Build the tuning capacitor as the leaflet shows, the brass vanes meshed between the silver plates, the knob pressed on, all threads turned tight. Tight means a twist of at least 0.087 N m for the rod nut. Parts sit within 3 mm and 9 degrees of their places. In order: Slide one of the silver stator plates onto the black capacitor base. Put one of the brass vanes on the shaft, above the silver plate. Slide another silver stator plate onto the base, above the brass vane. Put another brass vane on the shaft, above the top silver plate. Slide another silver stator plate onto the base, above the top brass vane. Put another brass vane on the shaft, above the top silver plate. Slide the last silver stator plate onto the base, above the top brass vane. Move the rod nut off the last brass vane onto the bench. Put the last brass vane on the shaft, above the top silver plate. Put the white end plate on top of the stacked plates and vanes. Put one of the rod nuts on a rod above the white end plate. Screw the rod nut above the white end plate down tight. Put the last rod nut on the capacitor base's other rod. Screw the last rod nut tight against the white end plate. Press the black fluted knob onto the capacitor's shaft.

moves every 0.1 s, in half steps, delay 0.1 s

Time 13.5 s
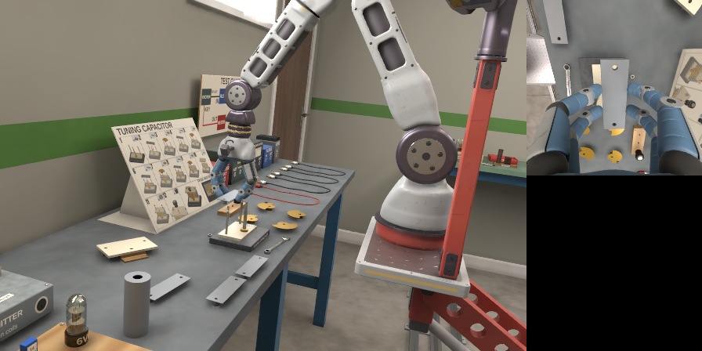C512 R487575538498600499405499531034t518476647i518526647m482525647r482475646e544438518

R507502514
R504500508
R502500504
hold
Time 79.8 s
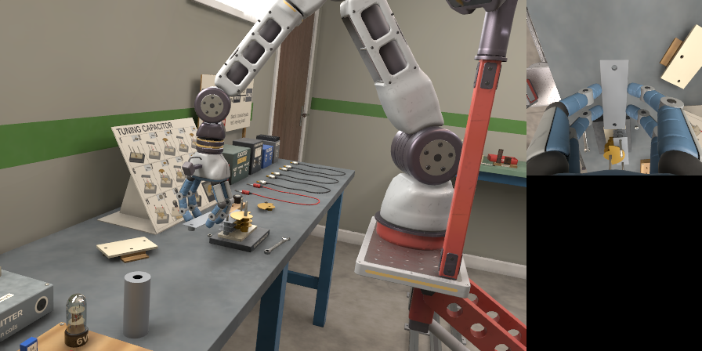C512 R474578498500600499408500539034t519476646i518526646m482525647r482475647e535442500

R535482603502492501500
R536494604501494498500
R536504604501496498500
R535508596502496501500
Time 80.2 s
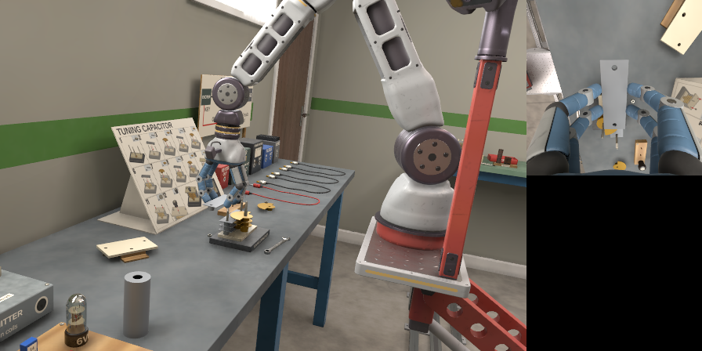C512 R482574520499600499406500534034t519476646i518526646m482525647r482475647e542438510

R529508582502496501500
R520506559
R514502541
R509500523
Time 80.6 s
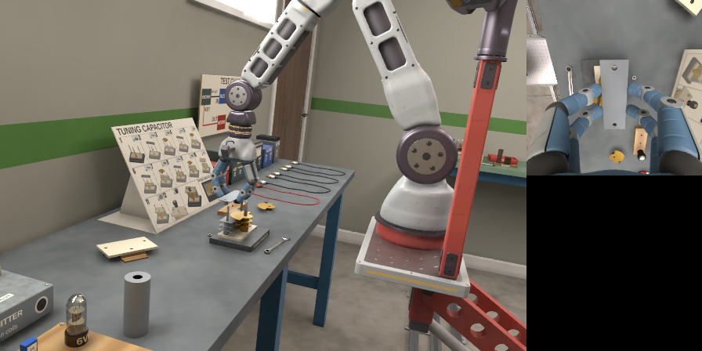C512 R488576537499600499405499532034t519476646i518526646m482525647r482475647e544438518

R504502515
R502502508
R501500506
hold
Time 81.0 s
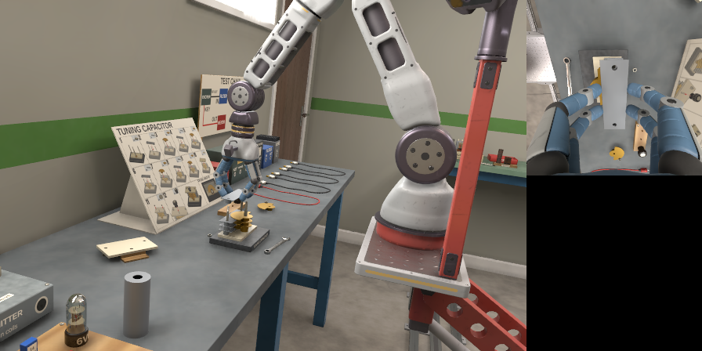C512 R489576541499600499405499532034t519476646i518526646m482525647r482475647e544438520

hold
hold
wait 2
R500506500500498500500
R500512500
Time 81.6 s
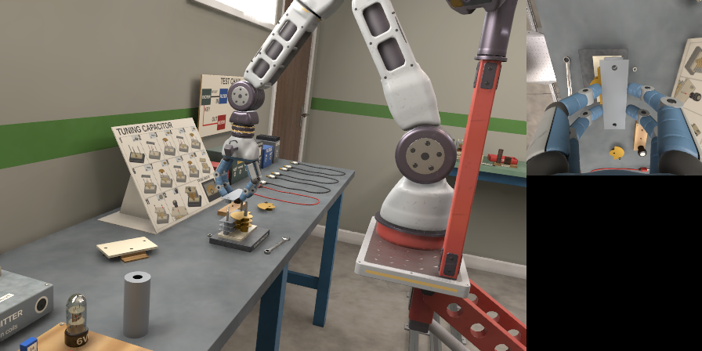C512 R489576541499600500405499532034t519476646i518526646m482525647r482475647e545438520

R500516500500498500500
R500518500
R500516500
R500512500t500501500
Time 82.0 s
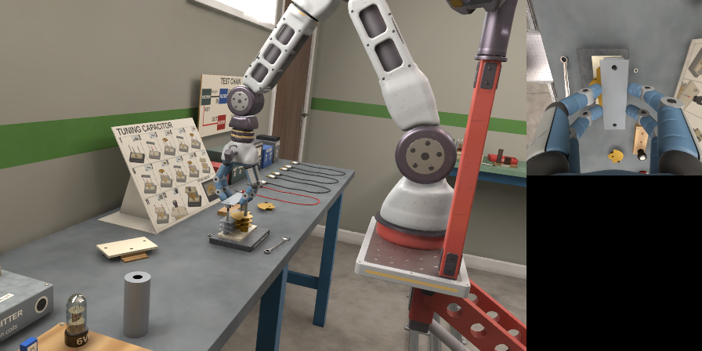C512 R489579541499600500405499531034t519476646i518526646m482525646r482475647e542440521

R500508500i500499500m500499500r500501500
Rt500499500i500501500m500501500r500499500
hold
Rt500499500i500501500m500501500r500499500
Rt500499500i500502500m500501500r500499500
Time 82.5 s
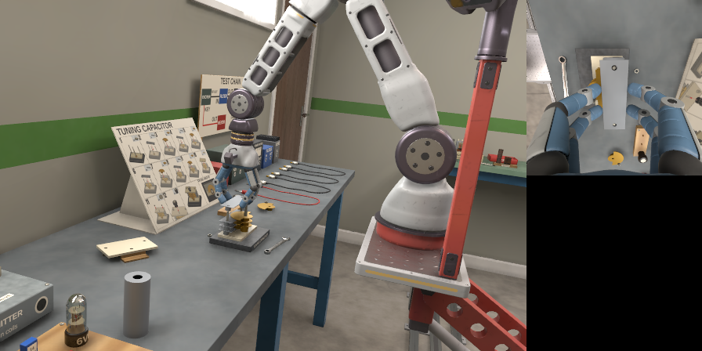C512 R489581541499600500405499531037t519474647i518527646m482526647r482473647e541440521

Rt500497500i500503500m500503500r500497500
Rt500495500i500505500m500505500r500495500
Rt500495500i500503500
hold
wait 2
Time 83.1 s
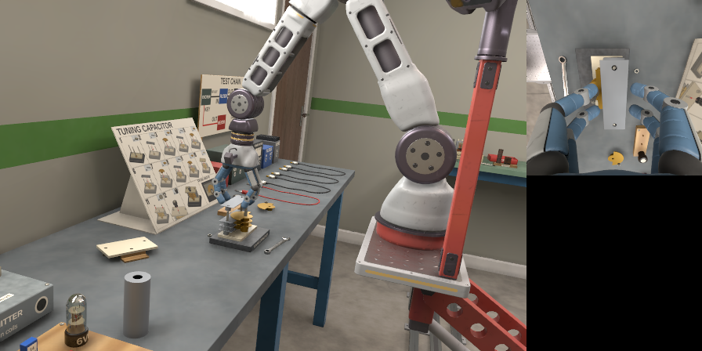C512 R489581541499600500405499531046t519469647i518531646m482531647r482469647e541440521

R500484500501500498500t500499500i500502500m500502500r500498500
R500470500501494498500t500495500i500505500m500505500r500495500
R500470500501470498500t500492500i500509500m500508500r500492500
R500482500500444500500t500489500i500511500m500511500r500489500
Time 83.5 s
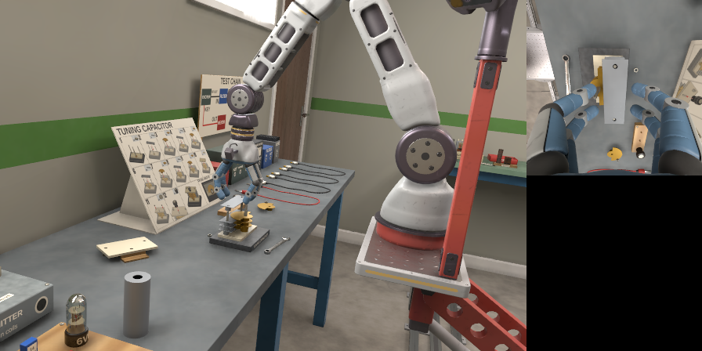C512 R489577541500600500404500527052t519466647i518534646m482534647r482466647e543439520

R500492500500418500500t500489500i500512500m500512500r500488500
R500498500500402500500t500489500i500512500m500512500r500488500
R500500500501396498500t500490500i500511500m500511500r500489500
R500498500501396498500t500493500
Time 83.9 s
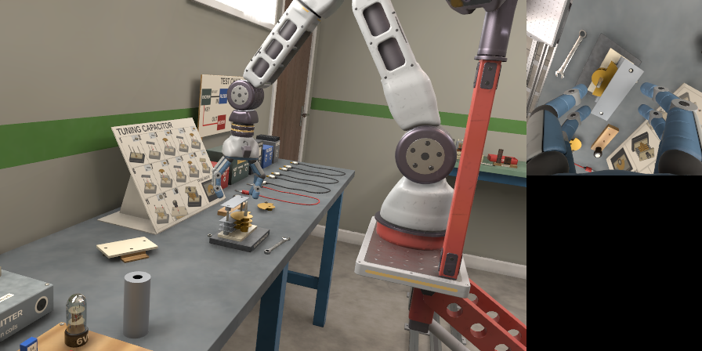C512 R489575541500600500406500466079t519453647i518547647m482547647r482453647e545438520

R498498499500398500500
R498500499500402500500
R500500500502424501500
R500502500502448501500
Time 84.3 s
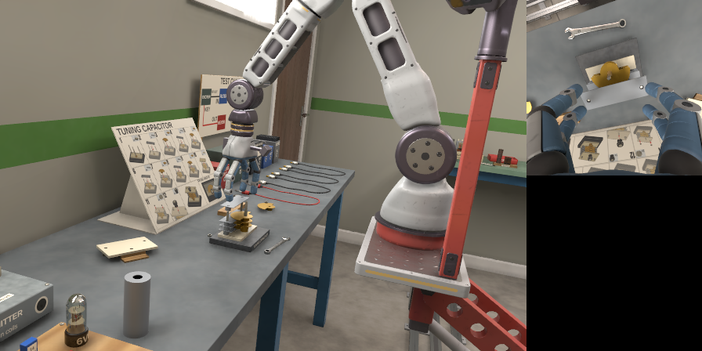C512 R489575541500600500451500413089t519447647i518553647m482552647r482447647e545438520

R500510500500474500500
R500520500
R500526500
R502528501
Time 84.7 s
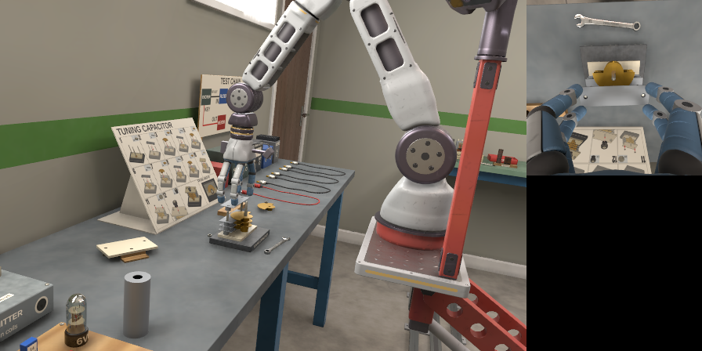C512 R489578541500600500466500406089t519447647i518553647m482552647r482447647e543439520

R500530500
R500536500
R500538500
R502534501
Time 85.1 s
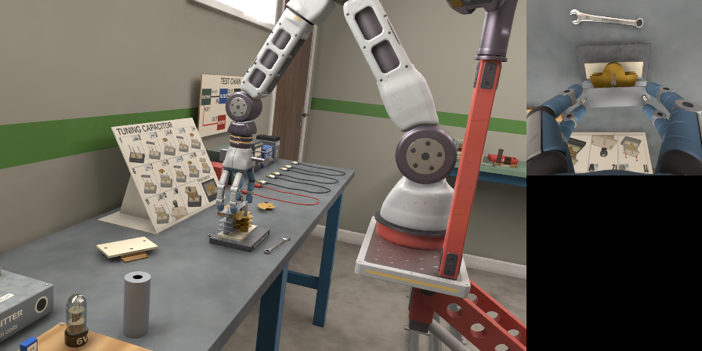C512 R489583541500600500466500406090t519447647i518553646m482553647r482447647e540441522

R502532501
R500530500
hold
hold
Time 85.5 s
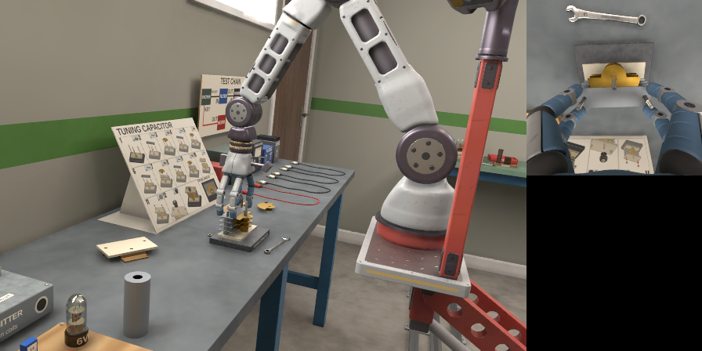C512 R489586541500600500466500406090t519447647i518553645m482553646r482446646e537443523

R502514501i500499502r500501501
R501502498t499496500i500502502m500504500r500497501
R501476498t499493500i500505502m500507500r500494501
R501450498t500495500i500506501m500505500r500493501
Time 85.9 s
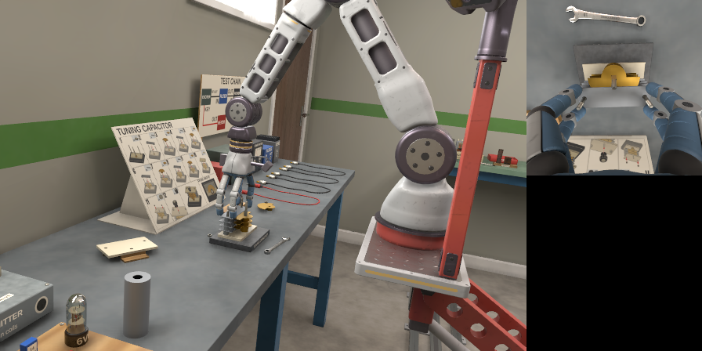C512 R489585541500600500466500406093t518445647i518554647m482554647r482445647e537443523

R502438501i500503500r500497500
R500444500i500500499
R500460500r500502500
R500476500
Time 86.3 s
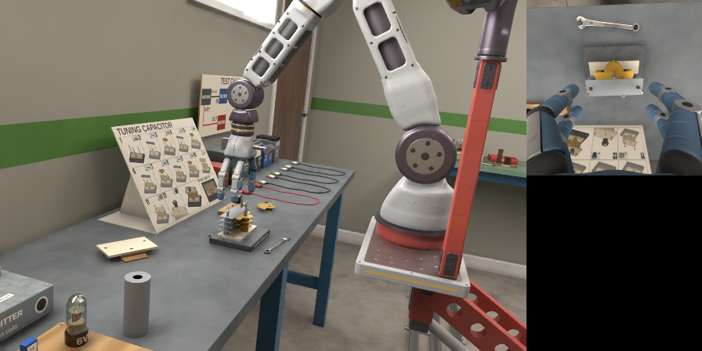C512 R489573541500600500466500406100t518442647i518558647m482558647r482441647e545438520

R500490500r500501500
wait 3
Ri500501500m500501500r500499500
Rt500495501i500505501m500505501r500495501
Rt500490501i500511501m500510501r500489501
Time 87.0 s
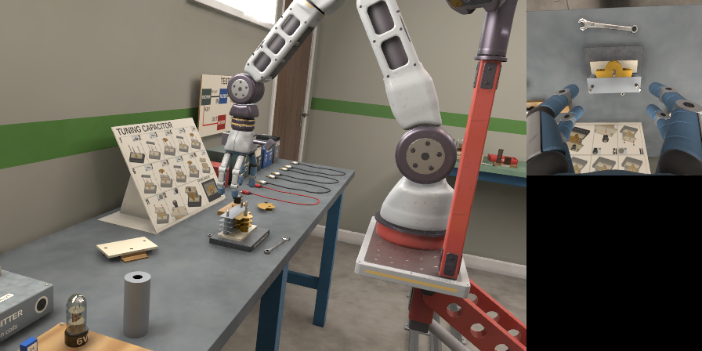C512 R489571541500600500466500406101t518441647i518558647m482559647r482442647e547437519

Rt500488500i500514500m500513500r500486500
Rt500489499i500511499m500511499r500489499
Rm500506499
hold
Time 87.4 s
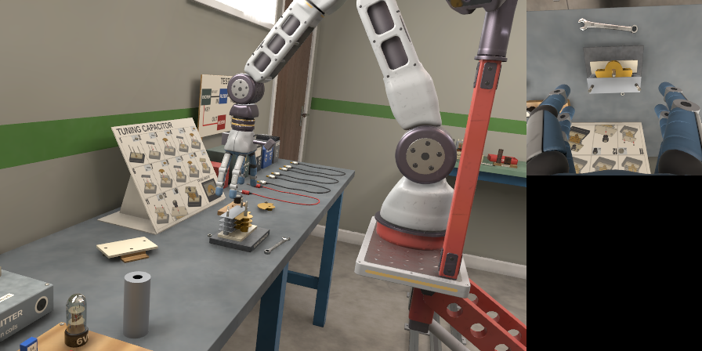C512 R489571541500600500466500406126t519427647i518573647m482573647r482427647e547437519

hold
hold
R504502515500506500500t500505500i500496500m500496500r500503500
R511502534500514500500t500509500i500493500m500493500r500507500
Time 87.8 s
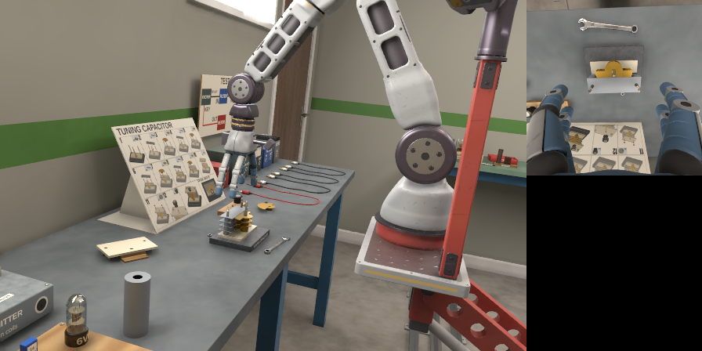C512 R489571541500600500466500406126t519426647i518574646m482574646r482426647e547437519

R518504553500528500500t500511500i500490500m500490500r500510500
R523506566500540500500t500510500i500490500m500490500r500511500
R526508573500550500500t500508500i500489500m500489500r500510500
R527506574500556500500t500506500i500489500m500489500r500510500
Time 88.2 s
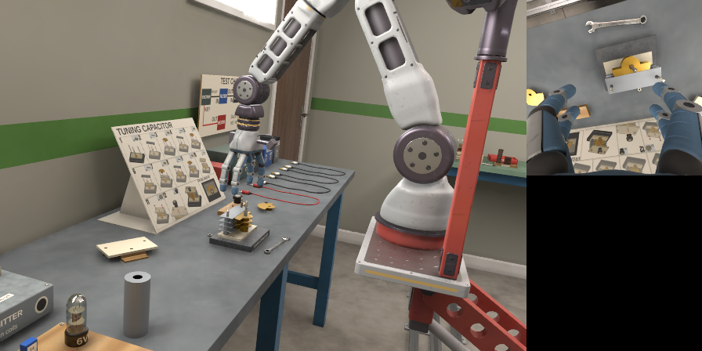C512 R493572553500600500445500416107t518439647i518562647m482562647r482438647e548437524

R525508574500560500500t500505500i500489500m500488500r500510500
R525510574500564500500t500505500i500489500m500488500r500510500
R526516573500568500500t500506499i500488497m500488497r500510499
R527520571501572498500t500507500i500488493m500489493r500511496
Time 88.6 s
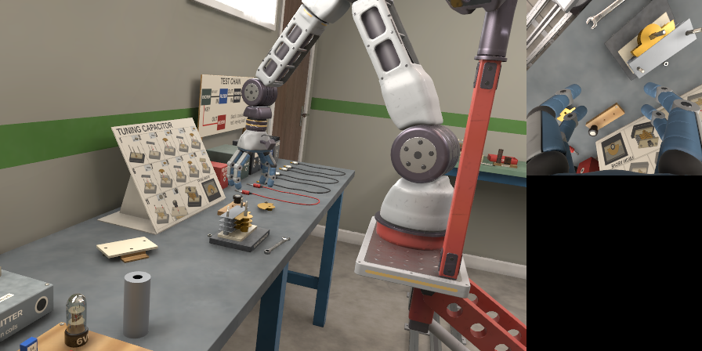C512 R498574568500600499414499449087t518446647i518549647m482548647r482450647e549439532

R524524572501574498500t500508500i500489489m500489488r500511491
R524528569500574500500t500509498i500490487m500490487r500511488
R524530569502576501500t500509494i500490490m500490490r500510487
R525530567502576501500t500509491i500490494m500490495r500510491
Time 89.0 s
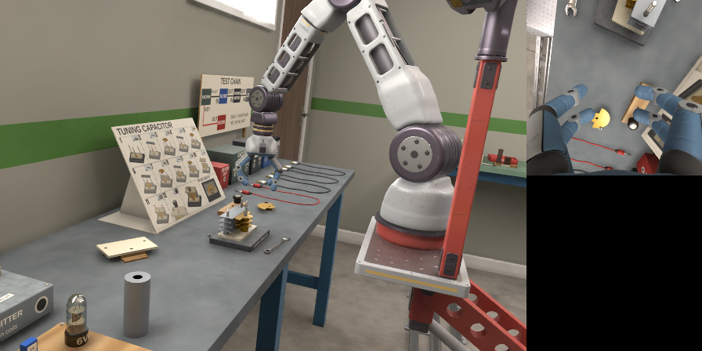C512 R503580583500600499400500501062t518456646i518534634m482533634r482465637e548443541

R524530569500574500500t500509488i500489498m500490498r500510496
R524530569500572500500t500509490i500490500m500489500r500510499
R522530568500570500500t500509493i500495500m500495500r500510500
R523530566500568500500t500508497i500495500m500495500r500505500
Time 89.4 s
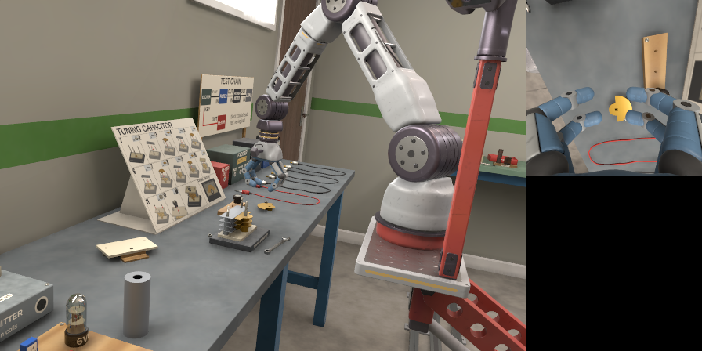C512 R508586598500600499415500552038t518468633i518522631m482522631r482476631e548449552

R525532567500564500500t500507499r500504500
R525530567501560498500t500506500
R524528569503554499500t500506500
R521528565502546501500t500506500
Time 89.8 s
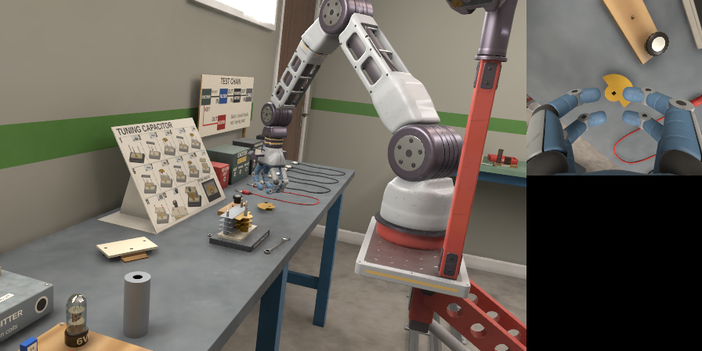C512 R513593612500600499447501585026t518477631i518518631m482519631r482481631e548456562

R519522551500534500500t500501499i500498499m500498499r500502499
R513516535500522500500t500504497i500492496m500492496r500509496
R509510523502512501500t500502500i500499500m500499500r500501500
R504508515502508501500i500502501m500502501r500498501
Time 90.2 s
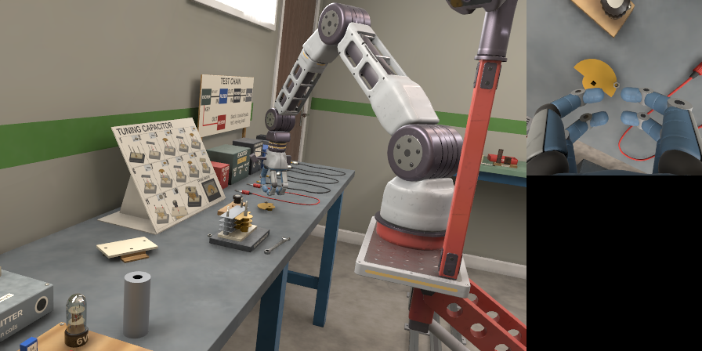C512 R517597622500600500467500595018t518481629i518515629m482515629r482486629e550462569

R503504509m500504502
R501502506
R501500503r500499500
hold
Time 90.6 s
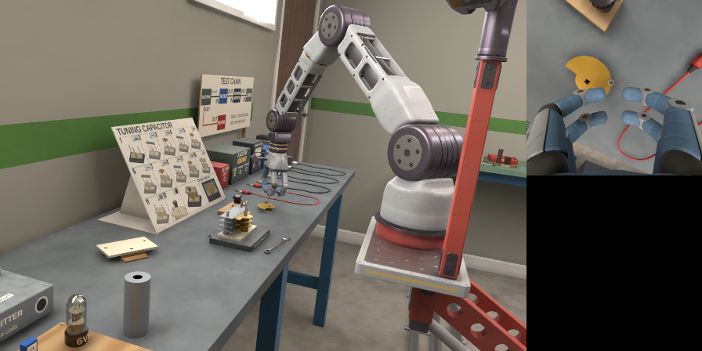C512 R517598624500600500470500595019t518482631i518518630m482518630r482482631e550463571

hold
R500500500500502500500
hold
hold
R499510494500504500500
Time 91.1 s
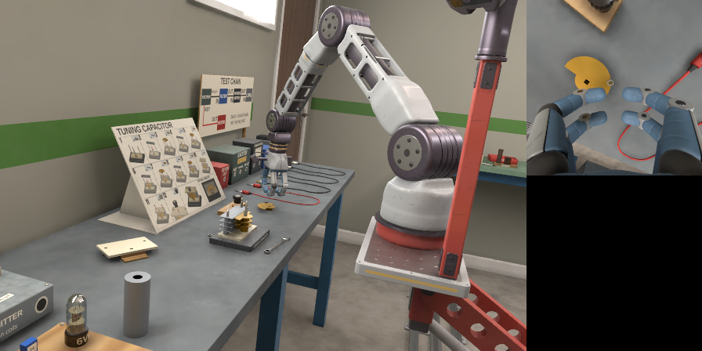C512 R517598624500600500470500596020t518482631i518518631m482518630r482482630e550463571

R498520492500506500500
R497526491500506500500
R498526492500506500500
R499522494
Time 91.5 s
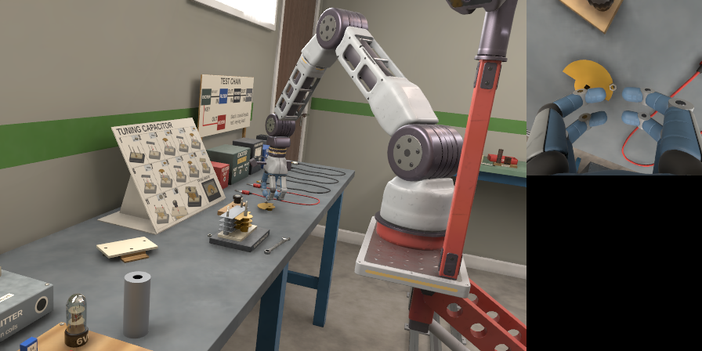C512 R517602622500600500474500597020t518482631i518518631m482518630r482482630e549464572

R499516497
R500508500
hold
hold
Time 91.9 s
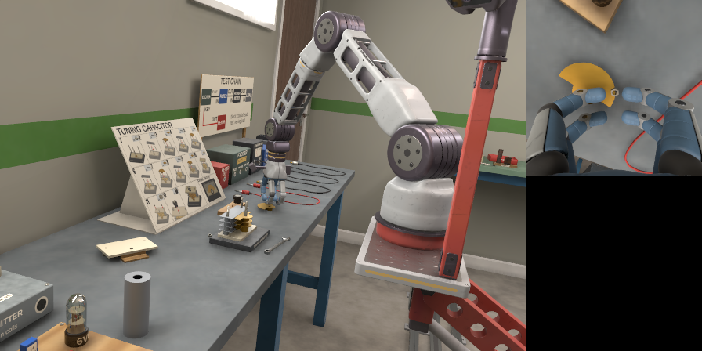C512 R517605622500600500475500597020t518482631i518518631m482518630r482482630e548466573

R500500500t500502500i500498500m500499500r500502500
Rt500505500i500495500m500495500r500505500
Rt500505500
Rt500504500i500495500m500495500r500505500
Rt500503500i500495500m500495500r500505500
Rt500503500i500495500m500495500r500505500
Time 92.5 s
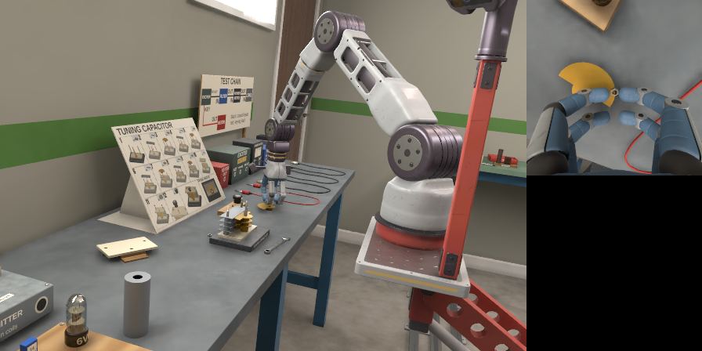C512 R517605622500600500475500597010t518487631i518513631m482513630r482487631e548466573

Rt500503500i500495500m500495500r500505500
Rt500504500i500495500m500495500r500505500
Rt500499499i500500499m500495500r500505500
Rt500501498i500496498m500499499r500502499
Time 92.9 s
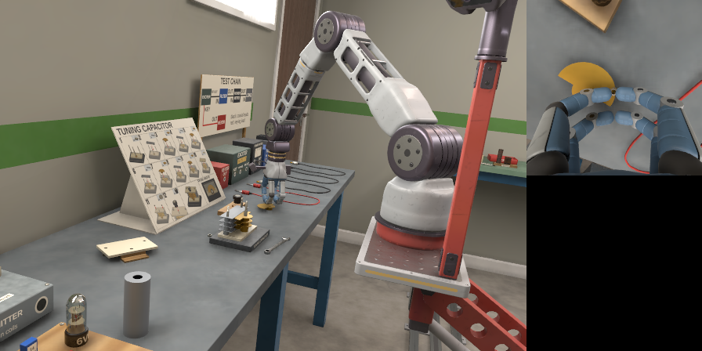C512 R517605622500600500475500597004t518490632i518510632m482508631r482492631e548466573

Rt500502498i500496497m500499498r500501498
Rt500504499i500495498m500498498r500502498
hold
hold
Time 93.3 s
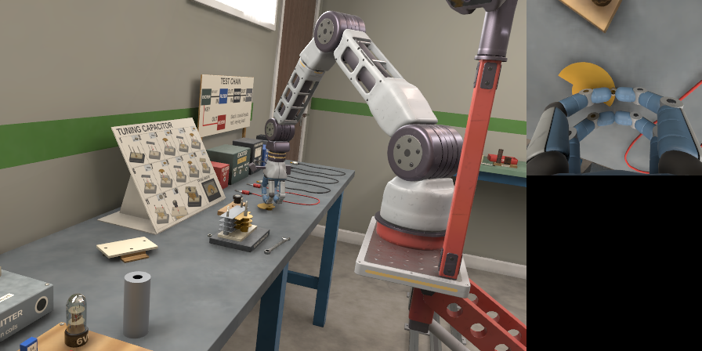C512 R517605622500600500475500597004t518489631i518510631m482507630r482493630e548466573

Rt500503498
hold
R500494500
R500486500
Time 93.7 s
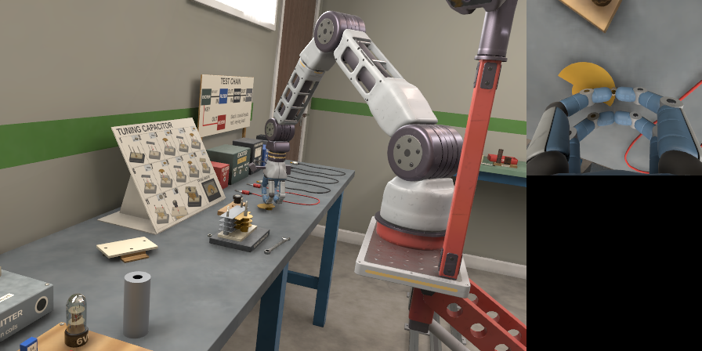C512 R517605622500600500475500597004t518490631i518510632m482507630r482493630e548466573

R499478497500496500500
R498476492500486500500
R495484468500472500500
R489492444500456500500
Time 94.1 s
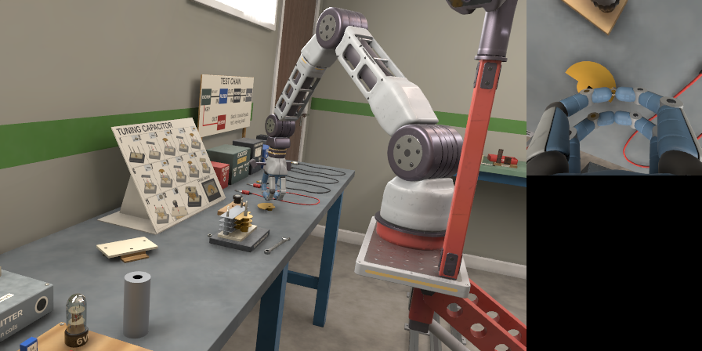C512 R517601621500600500471500596004t518490631i518510632m482507630r482493630e549464571

R483498421501436498500
R483500411501424498500
R482500408498422499500
R483502414498430499500
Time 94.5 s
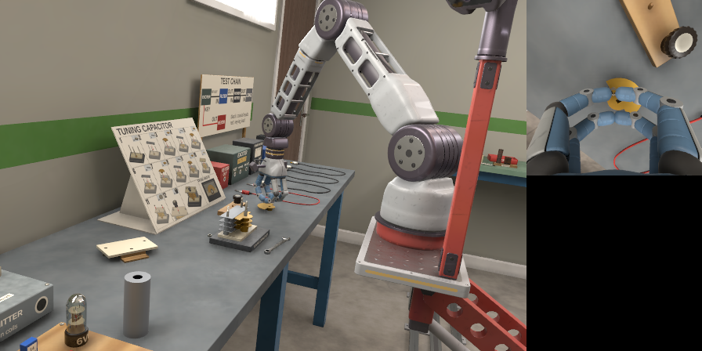C512 R514600606500600501434499575004t518490631i518510632m482507630r482493630e546458563

R485508429500448500500
R490516447500466500500
R495526472500484500500
R498534489
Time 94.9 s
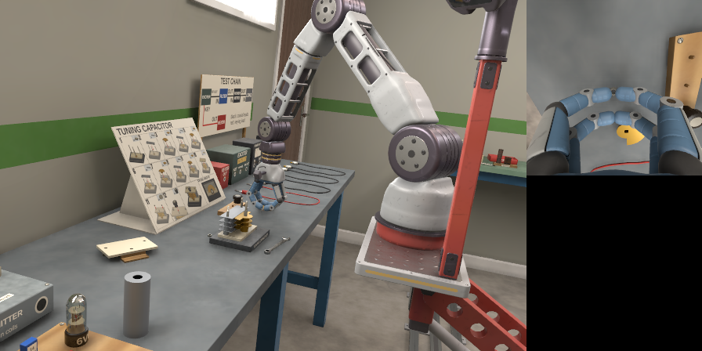C512 R511601591500600501410500543004t518490631i518510632m482507630r482493630e542456557

R500530500
R502522501
hold
R500504500
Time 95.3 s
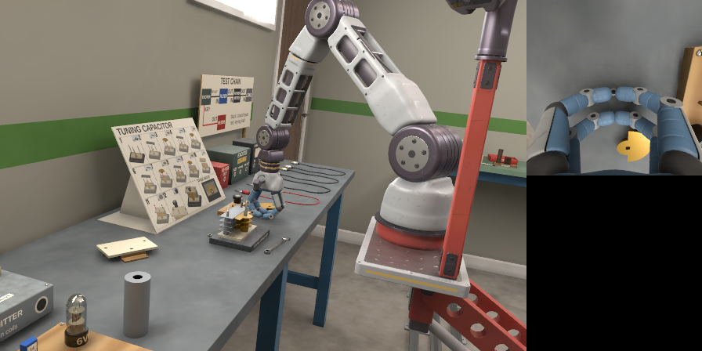C512 R511607590500600500409500541004t518490631i518510631m482507630r482493630e539459559

hold
R500502500498500499500
hold
R500504500500500500500
hold
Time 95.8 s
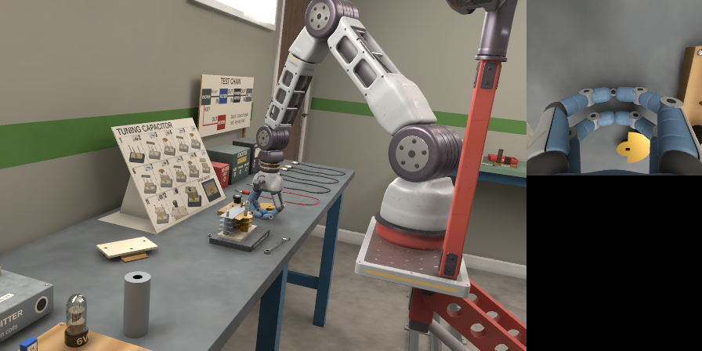C512 R511607590500600500409500541004t518489631i518510631m482507630r482493630e539459559

hold
Rt500502499i500496498
Rt500501500i500499500m500499500r500501500
Rt500499500i500501500m500501500r500499500
hold
Rt500498500i500502500m500501500r500499500
Rm500502500r500498500
Rt500496500i500504500m500503500r500497500
